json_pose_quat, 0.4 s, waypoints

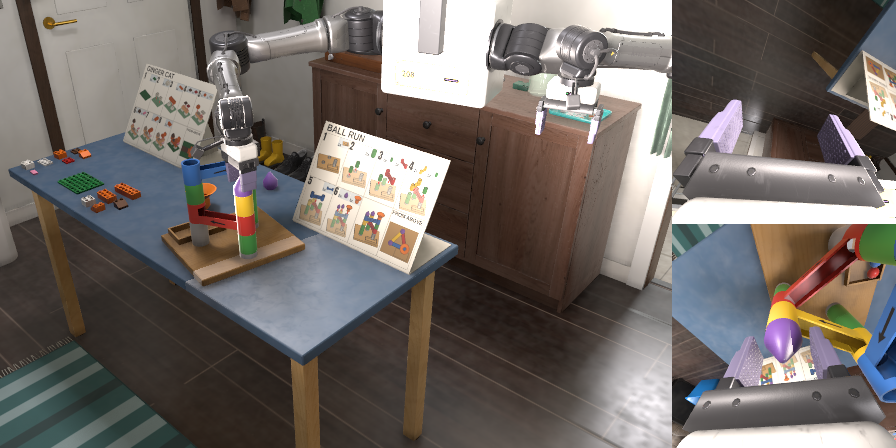R 560 -291 234, 0 1 -100, -44 -90 -1, 59. L 354 405 420, 0 0 -100, 0 -100 0, 94. Base. Camera 1674 603 915, -76 -43 -50, -49 87 -1
{"right": {"position": [0.560, -0.291, 0.234], "rotation": [0.003, -0.974, 0.226, -0.001], "gripper": 0.059}, "left": {"position": [0.354, 0.405, 0.420], "rotation": [0.000, -1.000, 0.000, 0.000], "gripper": 0.094}, "base": [0.000, 0.000, 0.000]}

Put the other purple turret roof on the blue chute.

{"right": {"position": [0.508, -0.318, 0.287], "rotation": [0.003, -0.974, 0.226, 0.000], "gripper": 0.064}}
